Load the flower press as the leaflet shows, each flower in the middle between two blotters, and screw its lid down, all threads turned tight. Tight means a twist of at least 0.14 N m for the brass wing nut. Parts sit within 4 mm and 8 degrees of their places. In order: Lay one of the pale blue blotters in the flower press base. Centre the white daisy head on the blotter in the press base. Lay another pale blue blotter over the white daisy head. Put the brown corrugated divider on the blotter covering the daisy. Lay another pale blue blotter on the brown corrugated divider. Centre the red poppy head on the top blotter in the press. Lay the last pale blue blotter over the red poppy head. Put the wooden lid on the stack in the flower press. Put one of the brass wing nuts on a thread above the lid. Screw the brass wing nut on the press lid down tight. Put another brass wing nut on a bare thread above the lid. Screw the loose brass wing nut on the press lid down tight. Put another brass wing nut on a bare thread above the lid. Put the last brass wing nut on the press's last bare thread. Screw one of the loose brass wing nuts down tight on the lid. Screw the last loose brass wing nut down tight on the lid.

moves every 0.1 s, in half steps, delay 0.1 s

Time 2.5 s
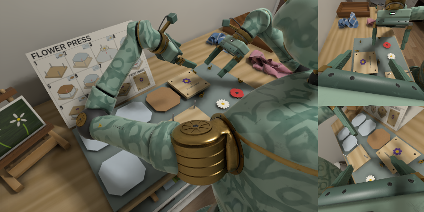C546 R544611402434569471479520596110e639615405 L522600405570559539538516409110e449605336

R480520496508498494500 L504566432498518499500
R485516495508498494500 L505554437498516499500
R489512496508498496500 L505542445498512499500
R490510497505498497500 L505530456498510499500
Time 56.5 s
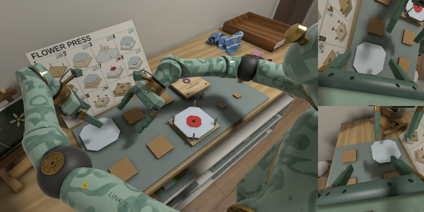C546 R465626353434561456439491579110e574603393 L439626360544588517559486420110e453583290

R404504485501502509500 L501504498
R412514487501500509500 L501516498
R424524489500500508500 L500526500
R450528493500502508500 L502526501
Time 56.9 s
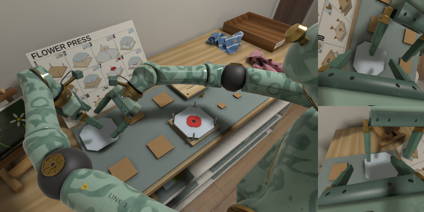C546 R446628349431558455439488578110e558601379 L439628360544588517559486420110e453584290

R478526497 L503522499
R495516503 L503512499
R499506502
hold
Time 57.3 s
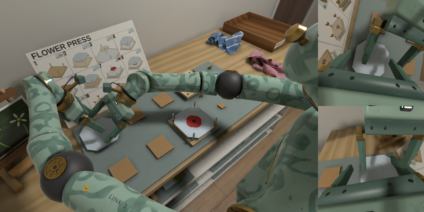C546 R441632349429555456440486579110e553603371 L439633360544588517559486420110e453587290

hold
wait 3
R500510500 L502508501
R498522499 L501520503499500502500
R498534499500502500500 L499534502
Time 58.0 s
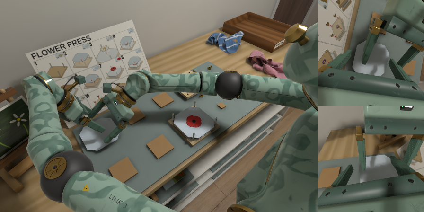C546 R441633349429555456440486579110e552603370 L439633360544588517559486420110e453587290

R498540499 L499540502
R499536502 L502534501
R500522500 L502522501
R503510499
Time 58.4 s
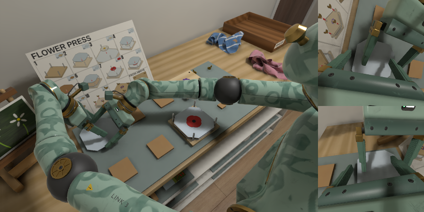C546 R440641349429555457441486579110e552606368 L439641361544588517559486420110e454591291

L501502498
hold
R500498500500500500479 L500500500500500500479
hold
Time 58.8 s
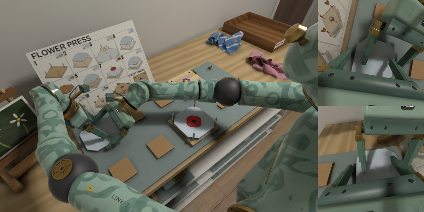C546 R440642349429555457441486579110e552607367 L439642361544588517559486420110e454592291

hold
hold
R501496503 L503494497
R499482502 L503482497
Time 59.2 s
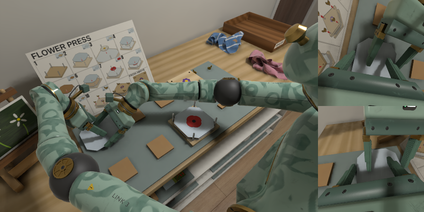C546 R440642349429555456441487579089e552607367 L439642361543588517559487420089e454592291

R501462503 L505466497
R511440504 L515446498
R527430506 L529432501
R558438510 L560440504
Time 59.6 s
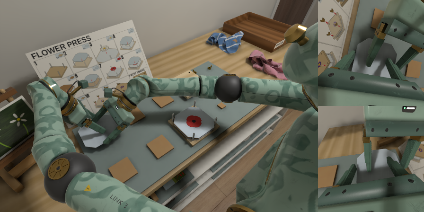C546 R441635349429555456441487579089e553604371 L440636361543588517559487420089e453589290

R586454512 L590458507e486508471
R607476514 L608478508
R615490515 L615488508
R617498513502500501500 L619496508
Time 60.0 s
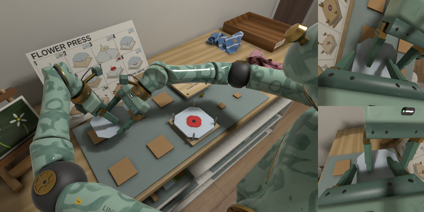C546 R457626351429555457441486580089e568604387 L456627363542589517559487420089e451589284

R617500513e604518551 L618498509499500496500
R617500513 L620498510
R618500511 L621500508
R618500511 L619500508
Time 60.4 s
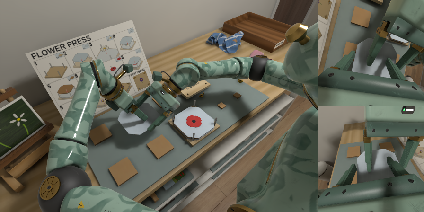C546 R482625353429555457441486580089e590607399 L480626365543589517559487420089e452594285

R615502513 L619498508
R615502513 L621498508e530526545
R615500513 L619500508
R607500512 L611500507
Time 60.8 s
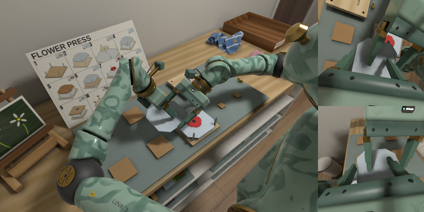C546 R506626356429555457441486580089e613608404 L504626367543589517559487421089e456598293

R593502510 L597500505
R567506506 L570500503
R541506504 L544500501
R518504503 L521500498
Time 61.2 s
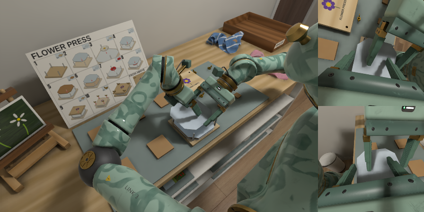C546 R526626358429555457441486580089e634606402 L523627369543589518559487421089e463600301

hold
hold
L503500497
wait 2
R499510502502502501500 L503510499500502500500
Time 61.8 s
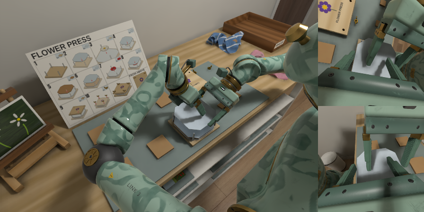C546 R528627358429555456441487579089e637605402 L526627369543588517559487420089e464601303

R499522502 L503524499
R501536503 L503538499
R501544503 L501546496
R499538502 L501538496
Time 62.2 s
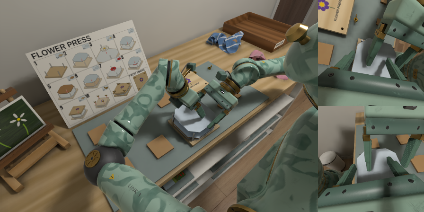C546 R528631358429555457441486580089e637607401 L526631369543588517559487420089e464603302

R499524502 L501526496
R499512502 L501514496
hold
hold
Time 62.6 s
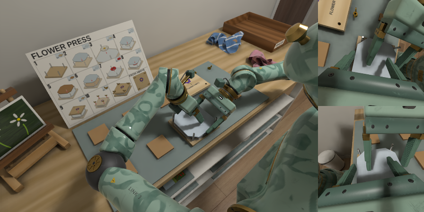C546 R528637358429555457441486580089e638610400 L526637369543588518559487420089e464606301

hold
R503498497 L499500502
R506494494 L496498507
R506484494 L496486505
R503468497 L498470499
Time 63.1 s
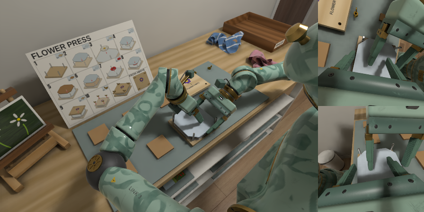C546 R529637358429555457441486580089e639610400 L525637370544588517558487420089e465606301

R508450502499500497500 L495454496504500499500
R515442507497500495500 L488446492509500499500
R519458514494500494500 L482460490511502497500
R520480523494500494515 L480480492511502497513e484510476
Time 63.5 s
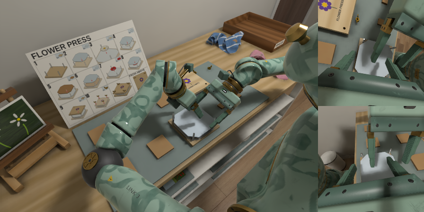C546 R531628358429556457441488580089e639605401 L524629370544588520558489420089e463602301

R518494537494498492500 L484494504511500497500
R513498554494498492500 L490496518513500498500
R505496577494500494500e506484502 L498498539513500498500
R500496594494500494500 L504498554513500498500
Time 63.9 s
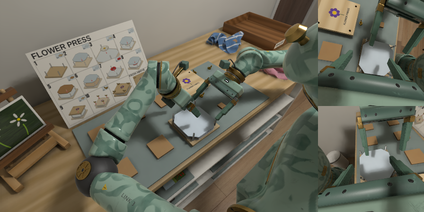C546 R534626366433558454440495580104e643602401 L520626370546585528558495418102e461604297

R495496605492500491500 L508498563516502496500
R492494606492500491500 L509496566518502497500
R493494605493500489500 L509496566518500497500
R493496605493500489500 L508494568520500498500
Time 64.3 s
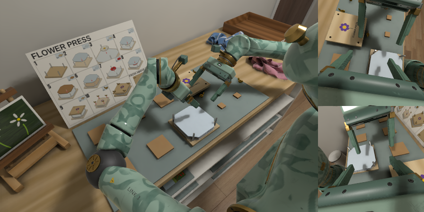C546 R533625388437559450440503580104e640600402 L522626383548580536557503418102e465606302

R493496605493500489500 L508496568520500498500
R491496604495500490500 L509496566518500497500
R489496603495500490500 L511496566518500497500
R487498596494500492500 L515496565516500496500
